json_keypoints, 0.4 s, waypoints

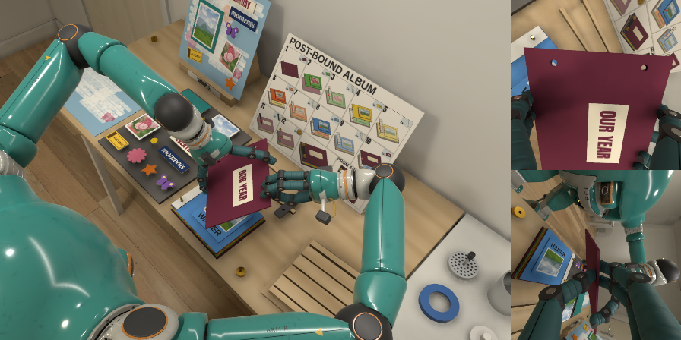R 460 -152 214, -55 78 -31, -26 20 95, 0, tips 0 -7 144, 12 8 147, -12 7 146. L 473 -51 170, 35 -36 -86, 61 -61 50, 126, tips 0 88 137, 12 -86 139, -12 -86 138. Base. Camera 46 -483 963, 46 41 -79, 67 -74 1
{"right": {"points": [525.8, -245.4, 252.0, 462.7, -154.2, 205.0, 457.5, -150.3, 223.9], "thumb": [0.0, -6.9, 144.4], "index": [11.5, 8.0, 146.5], "middle": [-11.5, 7.2, 145.9]}, "left": {"points": [430.8, -7.7, 273.6, 518.1, -95.0, 206.5, 428.3, -6.1, 133.1], "thumb": [0.0, 87.9, 136.9], "index": [11.5, -86.3, 138.5], "middle": [-11.5, -86.4, 138.5]}, "base": [0.0, 0.0, 0.000]}

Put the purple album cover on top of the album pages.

{"right": {"points": [525.7, -245.1, 252.1, 463.3, -154.5, 202.4, 456.5, -149.4, 227.0], "thumb": [0.0, -12.2, 144.0], "index": [11.5, 12.4, 146.3], "middle": [-11.5, 12.4, 145.6]}, "left": {"points": [431.0, -8.0, 273.6, 518.3, -95.1, 206.2, 428.3, -6.3, 133.1], "thumb": [0.0, 62.3, 146.9], "index": [11.5, -66.4, 146.9], "middle": [-11.5, -64.6, 147.4]}}
